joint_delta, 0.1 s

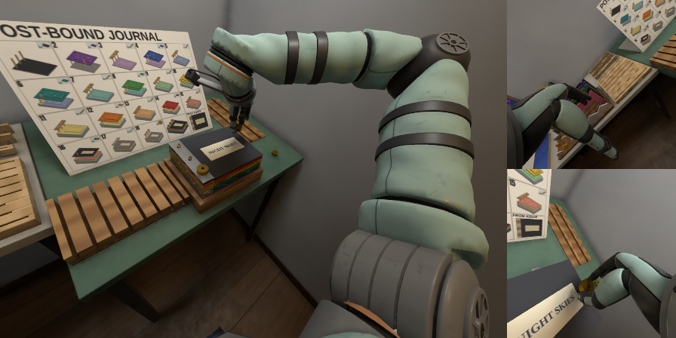R joints 150 86 -125 117 -135 114 -99, 519 -357 146, 0 -1 -100, 38 -93 1, 10, tips 13 24 104, 12 56 105, 5 38 53. L joints 91 105 -30 133 132 -106 93, 430 271 233, 0 0 -100, -100 0 0, 81, tips 13 10 103, 18 -89 104, 3 -90 105. Torso joints 109. Base. Head -44 32. Camera 224 -62 409, 41 -59 -69, -66 -72 22

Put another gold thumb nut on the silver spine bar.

R500526548577521384411490t501512497i502487496m500500500 L500499500500499500501500
